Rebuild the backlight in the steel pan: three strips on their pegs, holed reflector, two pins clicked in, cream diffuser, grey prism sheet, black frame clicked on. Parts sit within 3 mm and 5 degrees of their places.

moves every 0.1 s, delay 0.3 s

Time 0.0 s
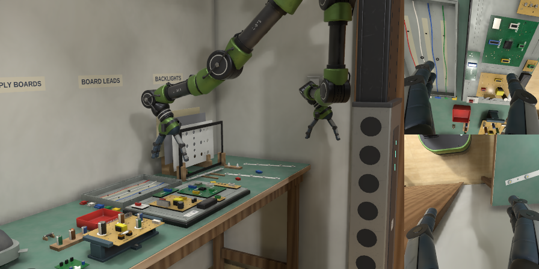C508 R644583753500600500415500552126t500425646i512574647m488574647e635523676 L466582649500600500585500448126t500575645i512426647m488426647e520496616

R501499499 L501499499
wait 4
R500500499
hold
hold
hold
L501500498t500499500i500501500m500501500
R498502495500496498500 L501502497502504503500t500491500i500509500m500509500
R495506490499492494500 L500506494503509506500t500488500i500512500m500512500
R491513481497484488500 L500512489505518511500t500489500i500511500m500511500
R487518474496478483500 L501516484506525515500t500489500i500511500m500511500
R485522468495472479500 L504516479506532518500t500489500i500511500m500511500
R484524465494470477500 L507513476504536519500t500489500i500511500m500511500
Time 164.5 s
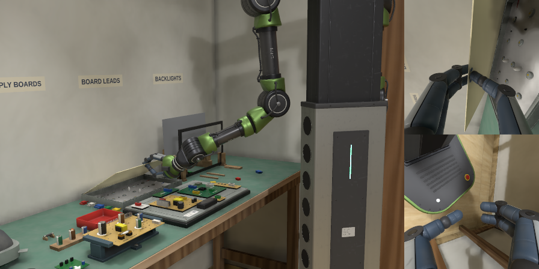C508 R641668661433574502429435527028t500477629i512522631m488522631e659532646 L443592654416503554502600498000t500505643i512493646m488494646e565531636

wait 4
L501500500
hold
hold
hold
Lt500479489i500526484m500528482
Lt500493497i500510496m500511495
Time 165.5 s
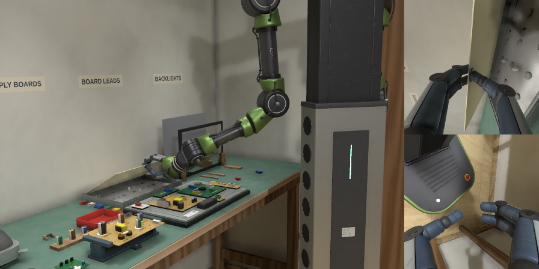C508 R641668661433574502429435527028t500477629i512522631m488522631e659532646 L443592654416503554502600498000t500506643i512493646m488493647e564531636

Lt500501500i500499500m500499500
Lt500502500i500498500m500498500
Lt500503499i500497499m500497499
Lt500504500i500497499m500497499
Lt500511501i500491499m500490499
Lt500513502i500492500m500492500
Lt500512502
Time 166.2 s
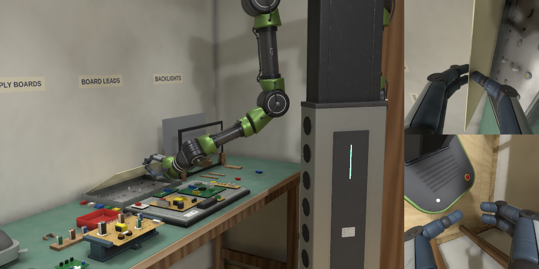C508 R641668661433574502429435527028t500477629i512522631m488522631e659532646 L443592654416503554502600498003t500510643i512490646m488490646e564531636

Lt500509502i500498501
L500499500499500499500
L501497500497501496500
L502495499495501492500t500500501
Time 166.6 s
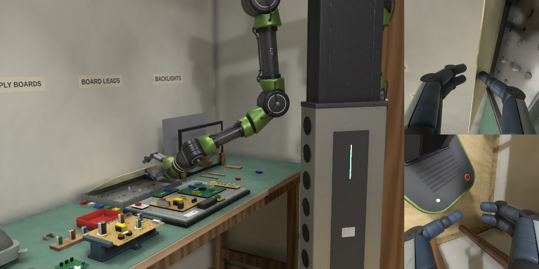C508 R641668661433574502429435527028t500477629i512522631m488522631e659532646 L443592654416502554502600498025t500524645i512482646m488482646e564531636

L503492498493501487500t500498500
L504491497490500483500t500496500
L504494497489500481500t500495499
L505499496488500480500t500495499
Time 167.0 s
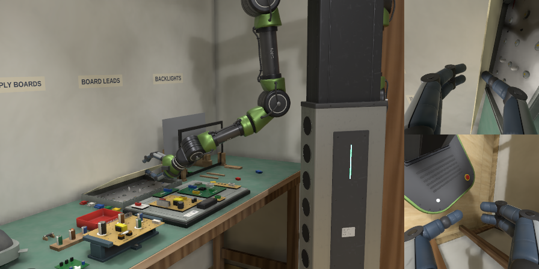C508 R641668661433574502429435527028t500477629i512522631m488522631e659532646 L444592654417511554508599493028t500527647i512482647m488482646e566531636

L505506495488500481500t500495499
L504512496487500481500t500496499
L504517496487500482500
L503519497488499482500t500497499
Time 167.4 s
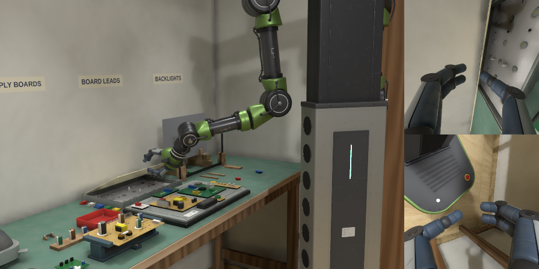C508 R641668661433574502429435527028t500477629i512522631m488522631e659532646 L445591653422534552529594482023t500522646i512482647m488482646e566531636

L503520497488499482500
L502520498488500482500
L502520498488500483500
L501520499489500483500t500499500
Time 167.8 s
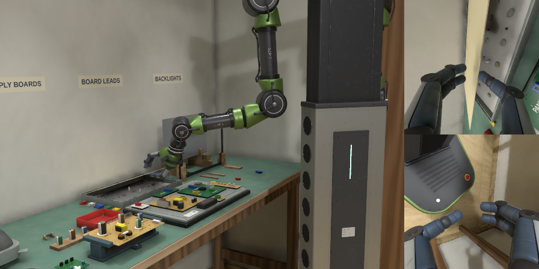C508 R641668661433574502429435527028t500477629i512522631m488522631e659532646 L447598652430555546547583470021t500520645i512482647m488482646e561532635

L501520499489500483500
L500519500490500484500
L501515499492500487500t500500499
L503510498494500491500t500500499
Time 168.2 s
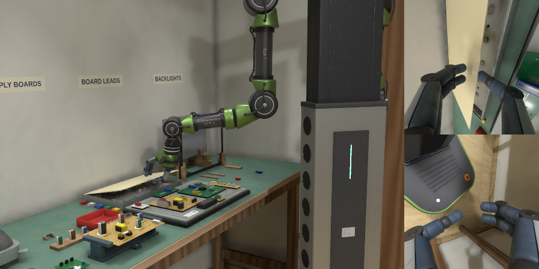C508 R641668661433574502429435527028t500477629i512522631m488522631e659532646 L447605652442573538561569461020t500519645i512482647m488482646e552532634

L505505497t500501500
L506501497t500500501
L506500497
L506500497t500498500
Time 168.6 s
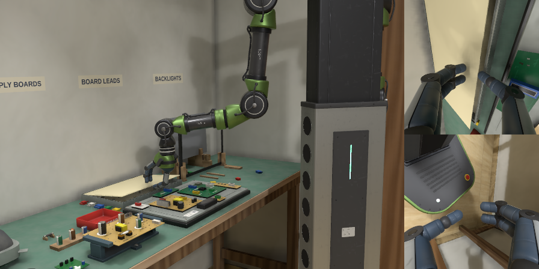C508 R641668661433574502429435527028t500477629i512522631m488522631e659532646 L448609651451581532568558456021t500521645i512482647m488482646e546532635

hold
Lt500499500
L501499499
hold
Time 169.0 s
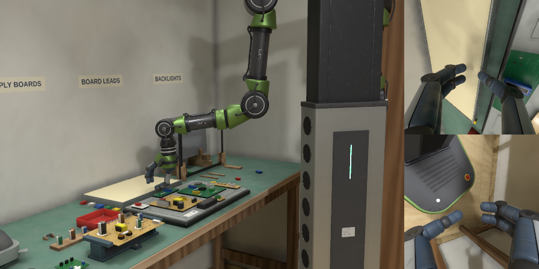C508 R641668661433574502429435527028t500477629i512522631m488522631e659532646 L450609650452582531569557455020t500519645i512482647m488482646e547532635

hold
L501496499t500499500i500501500
L501490499500501500500t500494498i500505499m500504499
L503479503499504501500t500498500i500502500m500502500
L505468509497509502500t500493497i500505498m500505498
L508455520495517503500t500501501i500499500m500500501
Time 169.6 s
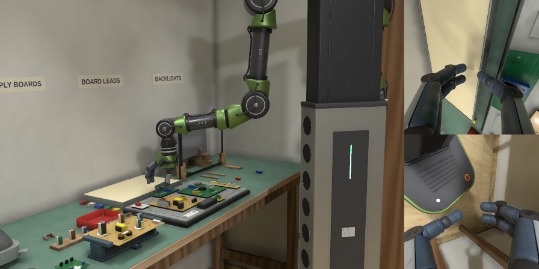C508 R641668661433574502429435527028t500477629i512522631m488522631e659532646 L450608650452582532569557455018t500518645i512483647m488483646e548532635

L511445531493526504500t500502501m500499501
L512438540491533506500
L514435545490537507500
L514434548489539507500
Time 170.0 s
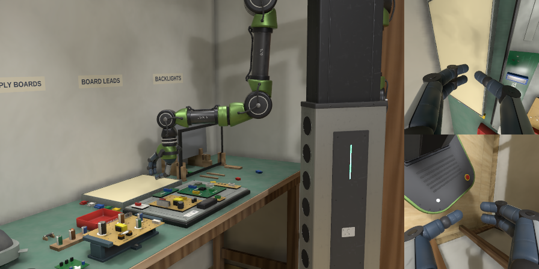C508 R641668661433574502429435527028t500477629i512522631m488522631e659532646 L452596655455582535559557443014t500515645i512485646m488485646e551532635

L514434549489540507500
L514436550489541507500
L515439550489541507500
L515443551489541508500
